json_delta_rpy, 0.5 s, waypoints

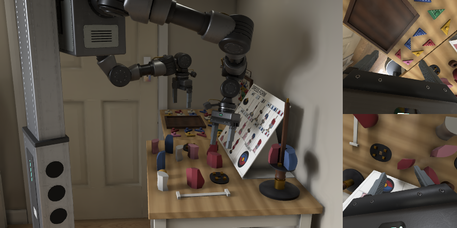R 447 -315 92, -25 -12 -96, -6 99 -11, 75. L 571 134 141, 0 0 -100, 0 -100 0, 110. Base. Camera -397 -1294 556, 52 81 -26, 84 -53 1

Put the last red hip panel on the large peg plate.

{"right": {"position": {"x": 0.2, "y": 18.4, "z": -7.2}, "rotation": {"roll": 5.6, "pitch": 6.2, "yaw": 19.7}}, "left": {"position": {"x": -0.1, "y": -0.1, "z": 0.0}}, "base": {"forward": 0.0, "left": -0.1, "turn_left": 0.0}}
